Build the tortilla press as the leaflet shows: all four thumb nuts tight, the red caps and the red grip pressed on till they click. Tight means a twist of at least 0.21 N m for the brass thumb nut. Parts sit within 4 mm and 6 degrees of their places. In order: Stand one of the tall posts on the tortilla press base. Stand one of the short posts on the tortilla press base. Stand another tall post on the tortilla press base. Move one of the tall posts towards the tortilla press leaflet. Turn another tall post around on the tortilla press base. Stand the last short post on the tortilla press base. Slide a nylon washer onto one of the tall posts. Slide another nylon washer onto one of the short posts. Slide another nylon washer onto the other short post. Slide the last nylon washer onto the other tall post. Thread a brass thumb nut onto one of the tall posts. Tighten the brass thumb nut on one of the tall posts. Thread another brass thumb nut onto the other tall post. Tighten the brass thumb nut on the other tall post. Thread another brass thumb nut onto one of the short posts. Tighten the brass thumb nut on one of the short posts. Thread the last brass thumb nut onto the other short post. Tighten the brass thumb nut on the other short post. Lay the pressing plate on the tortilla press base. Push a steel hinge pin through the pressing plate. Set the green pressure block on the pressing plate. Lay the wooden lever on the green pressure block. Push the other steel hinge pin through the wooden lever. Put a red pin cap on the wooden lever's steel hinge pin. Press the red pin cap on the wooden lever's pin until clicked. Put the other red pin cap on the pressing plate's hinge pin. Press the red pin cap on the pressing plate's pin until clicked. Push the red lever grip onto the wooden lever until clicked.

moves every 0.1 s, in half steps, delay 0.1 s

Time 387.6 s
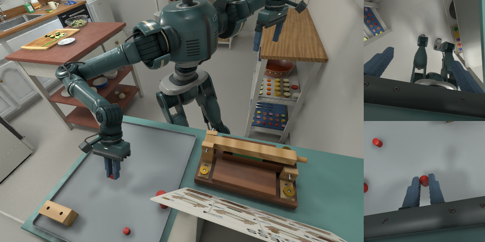C545 R432637325485590459406499533017e387582397 L576585433500600499419500441110e622544491

R597478499527498491500
R597478497525500490500
R597480497525500490500
R597480499527500491500
R597478499527500491500
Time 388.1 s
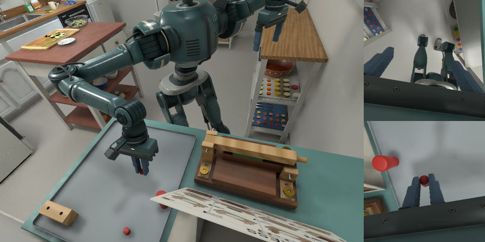C545 R461631324493599485405499533017e402572374 L576585433500600499419500441110e622544491

R597476497525500490500e572460440
R597476497525500490500
R597474499523500489500
R597478499525498490500
R596478500524498492500
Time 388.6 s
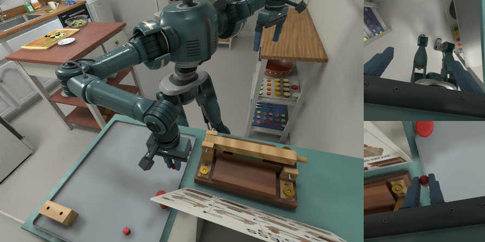C545 R486625324501600507405499532017e424564359 L576585433500600499419500441110e621544491

R593478506522500491500
R572482513517500493500
R542490519509500495500
R518496513
hold
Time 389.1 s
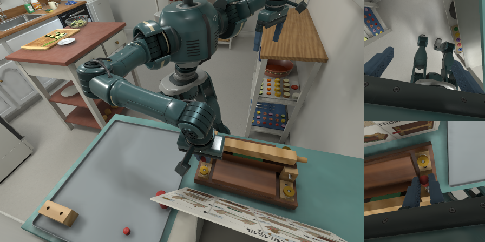C545 R504621327507597522405499532017e437562355 L576585433500600499419500441110e621544491

hold
hold
R498504508498502499500
R499504515497504501500
R500502513497504501500
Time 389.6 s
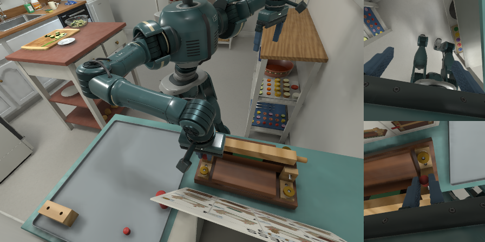C545 R505621329507598521406500533017e436562355 L576585433500600499419500441110e621544491

R500502509
R501502507
R503500508
hold
R502500501
